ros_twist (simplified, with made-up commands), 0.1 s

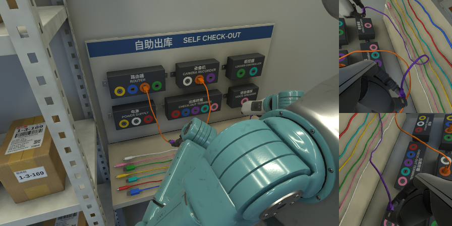R 478 -161 158, 53 -57 -63, 69 72 -8, 3, tips 15 35 124, 15 61 126, 7 45 62. L 465 172 134, 59 44 -67, -52 85 10, 3, tips 17 -34 125, 18 -59 126, 7 -45 62. Base. Camera -62 400 625, 78 -30 -54, -38 -93 -2

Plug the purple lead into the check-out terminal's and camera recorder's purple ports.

right_twist: {linear: {x: -0.003, y: 0.118, z: 0.115}, angular: {x: 0.03, y: -0.01, z: 0.69}}
right_gripper: {position: 0.000}
right_thumb: {thumb_x: 0.000, thumb_y: 0.000, thumb_z: 0.000}
right_index: {index_x: 0.000, index_y: 0.000, index_z: 0.000}
right_middle: {middle_x: 0.000, middle_y: 0.000, middle_z: 0.000}
left_twist: {linear: {x: -0.033, y: -0.233, z: 0.039}, angular: {x: -0.07, y: -0.04, z: -0.68}}
left_gripper: {position: 0.000}
left_thumb: {thumb_x: -0.009, thumb_y: 0.028, thumb_z: 0.011}
left_index: {index_x: -0.005, index_y: -0.020, index_z: 0.010}
left_middle: {middle_x: 0.000, middle_y: 0.000, middle_z: 0.000}
cmd_vel: {linear: {x: 0.000, y: 0.000}, angular: {z: 0.00}}
